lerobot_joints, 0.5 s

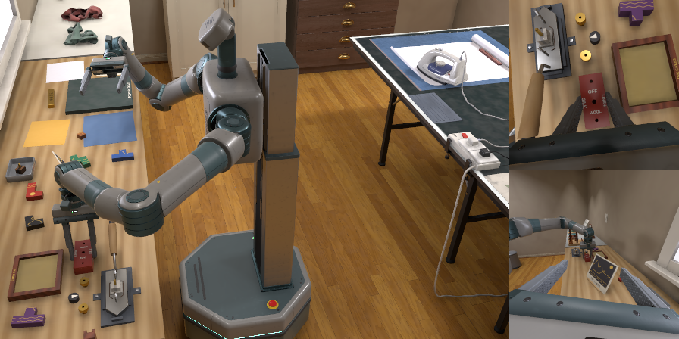R joints 33 42 8 126 -69 79 -12, 489 -198 1082, 23 95 -23, 96 -26 -11, 128. L joints 93 53 -100 111 -100 97 150, 559 373 822, -1 30 -96, 100 3 0, 54. Torso joints 591. Base. Camera 281 1664 2016, -15 -80 -58, -98 18 1
{"right_j1.pos": 32.5, "right_j2.pos": 41.8, "right_j3.pos": 7.7, "right_j4.pos": 126.3, "right_j5.pos": -69.0, "right_j6.pos": 78.7, "right_j7.pos": -12.1, "right_grip.pos": 100, "left_j1.pos": 93.2, "left_j2.pos": 53.0, "left_j3.pos": -100.1, "left_j4.pos": 111.2, "left_j5.pos": -99.8, "left_j6.pos": 97.1, "left_j7.pos": 149.7, "left_grip.pos": 42, "t1.pos": 591.5, "forward.pos": 0.0, "left.pos": 0.0, "turn_left.pos": 0.0}

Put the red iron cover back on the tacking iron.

{"right_j1.pos": 32.5, "right_j2.pos": 41.9, "right_j3.pos": 7.7, "right_j4.pos": 126.4, "right_j5.pos": -69.0, "right_j6.pos": 78.7, "right_j7.pos": -12.1, "right_grip.pos": 100, "left_j1.pos": 96.2, "left_j2.pos": 54.2, "left_j3.pos": -98.4, "left_j4.pos": 111.9, "left_j5.pos": -96.9, "left_j6.pos": 100.2, "left_j7.pos": 148.5, "left_grip.pos": 38, "t1.pos": 591.5, "forward.pos": 0.0, "left.pos": 0.2, "turn_left.pos": 0.0}
